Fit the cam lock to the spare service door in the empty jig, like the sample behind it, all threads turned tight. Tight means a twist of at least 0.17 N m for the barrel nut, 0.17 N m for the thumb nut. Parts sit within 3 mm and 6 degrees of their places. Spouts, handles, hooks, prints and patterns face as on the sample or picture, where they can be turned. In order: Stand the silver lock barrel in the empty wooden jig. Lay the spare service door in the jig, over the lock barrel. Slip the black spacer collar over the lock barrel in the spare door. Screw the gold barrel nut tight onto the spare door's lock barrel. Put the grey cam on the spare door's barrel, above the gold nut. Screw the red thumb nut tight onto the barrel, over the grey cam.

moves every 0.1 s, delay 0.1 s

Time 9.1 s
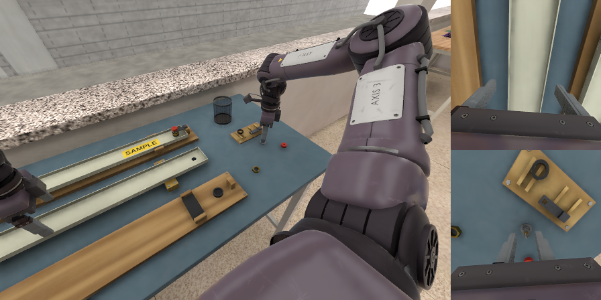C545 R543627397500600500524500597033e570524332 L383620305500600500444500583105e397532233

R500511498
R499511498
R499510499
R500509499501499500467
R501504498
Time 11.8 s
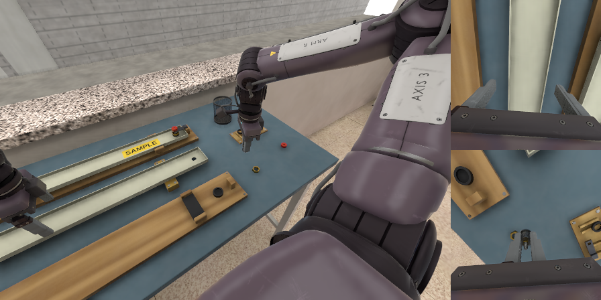C545 R517614361500600500476500597014e575514323 L383620305500600500444500583105e397532233

R470498455499481500500e484489501
R470499456499482501500e481488501
R471499458500485501500e479490502
R473501461500487500500e478494505
R477505467500490500500e480503511
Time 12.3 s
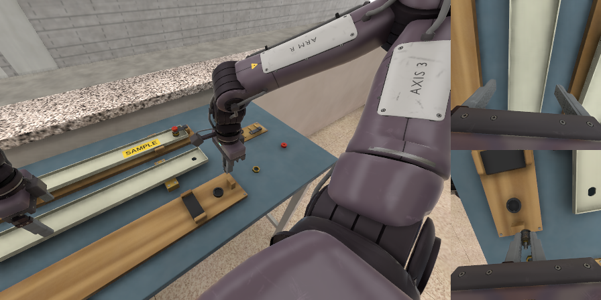C545 R501614338501600501447500585014e566508323 L383620305500600500444500583105e397532234

R481510474499492501500e482507513
R487513482499495501500e483506511
R493514488500497500500e486508511
R497508494
hold
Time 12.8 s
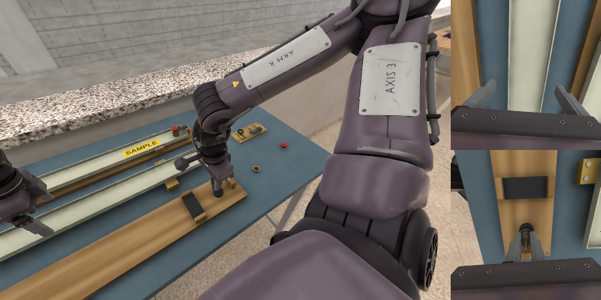C545 R495621329501600500440501580014e559512328 L383620305500600500444500583105e397532233

hold
R501499499
hold
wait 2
R501499500
hold
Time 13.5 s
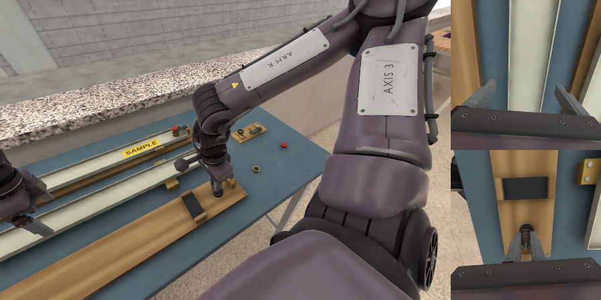C545 R495621330500600500440500580014e559512328 L383620305500600500444500583105e397532233

hold
hold
R502505500
R504510501
R505511502
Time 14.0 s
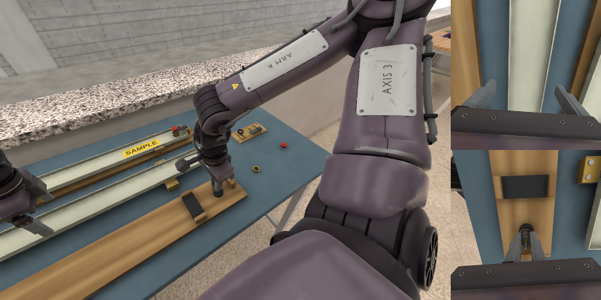C545 R496622330500600500440500580014e559512329 L383620305500600500444500583105e397532234

R504510502
R502508501
R501507499
R500506498
R500505498
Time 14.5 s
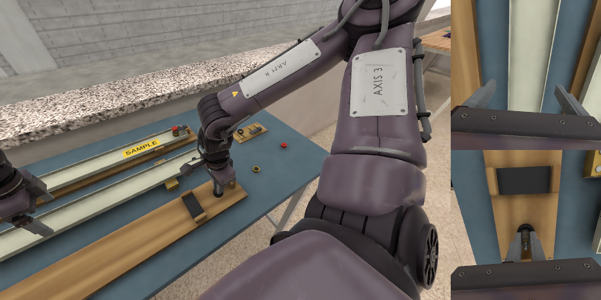C545 R497628331500600500440500580014e558515331 L383620305500600500444500583105e397532233

R500504499
R501504499
hold
hold
L500500499
hold
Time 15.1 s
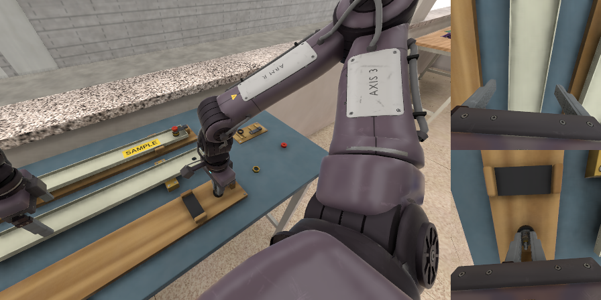C545 R497629331500600500440500580014e558515331 L383620305500600500444500583105e397532234

R501502499500500500519
R501501499
R500499498
hold
hold
R501499499
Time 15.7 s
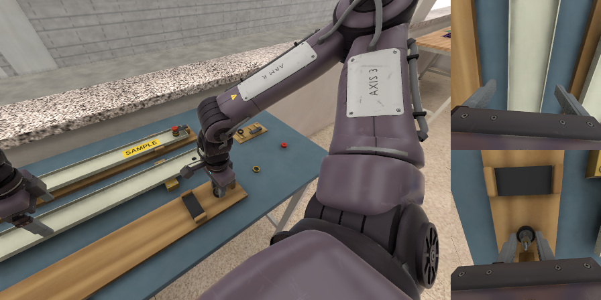C545 R497629331500600500440500580033e558515331 L383620305500600500444500583105e397532233

hold
hold
hold
R500490499
R500480498
R500471498
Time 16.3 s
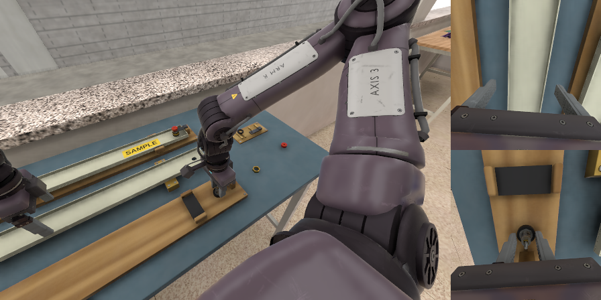C545 R497626331500600500440500580033e560514329 L383620305500600500444500583105e397532233

R499466500500500500540
R491471508500500500540
R482481516500501500540
R475492523500501500540e476503510
R470498528500501500540e472514517
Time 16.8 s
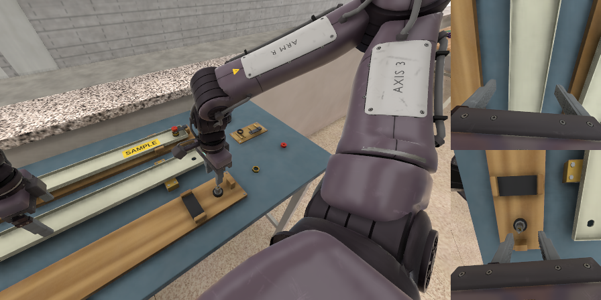C545 R491613337500600500440500580057e557510328 L383620305500600500444500583105e397532234

R468501531500501500540e467516517
R467501531500502500500e465516514
R468502530e463512510
R470504528501502500500e462509506
R474508523e468515507
